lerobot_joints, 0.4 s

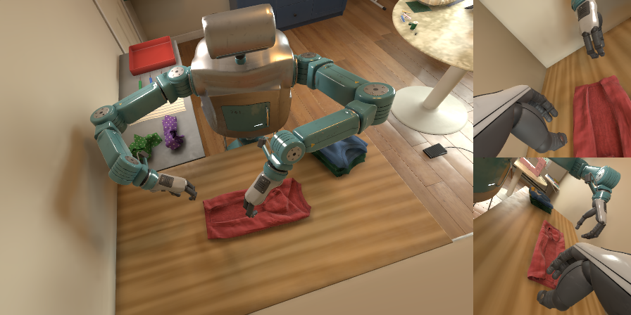R joints 101 61 -78 99 117 -71 -47, 526 -229 108, 1 3 -100, 12 99 3, 34, tips 15 23 124, 21 71 125, 4 72 125. L joints 121 28 -95 97 85 -56 30, 592 25 153, 2 -1 -100, -73 69 -3, 33, tips 15 -23 124, 21 -71 125, 4 -71 125. Torso joints 152. Base. Camera 854 36 818, -55 -9 -83, 1 99 -12
{"right_j1.pos": 101.4, "right_j2.pos": 60.5, "right_j3.pos": -77.5, "right_j4.pos": 99.3, "right_j5.pos": 116.7, "right_j6.pos": -70.7, "right_j7.pos": -47.3, "right_grip.pos": 35, "right_thumb_x.pos": 15.2, "right_thumb_y.pos": 22.7, "right_thumb_z.pos": 124.2, "right_index_x.pos": 20.9, "right_index_y.pos": 71.0, "right_index_z.pos": 125.3, "right_middle_x.pos": 4.1, "right_middle_y.pos": 71.6, "right_middle_z.pos": 125.4, "left_j1.pos": 121.2, "left_j2.pos": 28.3, "left_j3.pos": -95.1, "left_j4.pos": 96.8, "left_j5.pos": 84.7, "left_j6.pos": -56.1, "left_j7.pos": 30.1, "left_grip.pos": 34, "left_thumb_x.pos": 15.1, "left_thumb_y.pos": -22.9, "left_thumb_z.pos": 124.4, "left_index_x.pos": 21.2, "left_index_y.pos": -70.5, "left_index_z.pos": 125.4, "left_middle_x.pos": 4.2, "left_middle_y.pos": -71.1, "left_middle_z.pos": 125.5, "t1.pos": 151.9, "forward.pos": 0.0, "left.pos": 0.0, "turn_left.pos": 0.0}

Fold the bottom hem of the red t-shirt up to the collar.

{"right_j1.pos": 99.6, "right_j2.pos": 56.1, "right_j3.pos": -77.2, "right_j4.pos": 95.8, "right_j5.pos": 118.5, "right_j6.pos": -73.4, "right_j7.pos": -54.9, "right_grip.pos": 35, "right_thumb_x.pos": 15.2, "right_thumb_y.pos": 22.9, "right_thumb_z.pos": 124.2, "right_index_x.pos": 20.9, "right_index_y.pos": 71.1, "right_index_z.pos": 125.2, "right_middle_x.pos": 4.1, "right_middle_y.pos": 71.5, "right_middle_z.pos": 125.4, "left_j1.pos": 115.6, "left_j2.pos": 16.0, "left_j3.pos": -93.1, "left_j4.pos": 81.2, "left_j5.pos": 89.8, "left_j6.pos": -54.3, "left_j7.pos": 14.8, "left_grip.pos": 35, "left_thumb_x.pos": 15.4, "left_thumb_y.pos": -22.4, "left_thumb_z.pos": 123.8, "left_index_x.pos": 21.2, "left_index_y.pos": -70.9, "left_index_z.pos": 125.6, "left_middle_x.pos": 4.2, "left_middle_y.pos": -71.4, "left_middle_z.pos": 125.3, "t1.pos": 152.0, "forward.pos": 0.0, "left.pos": 0.0, "turn_left.pos": 0.0}
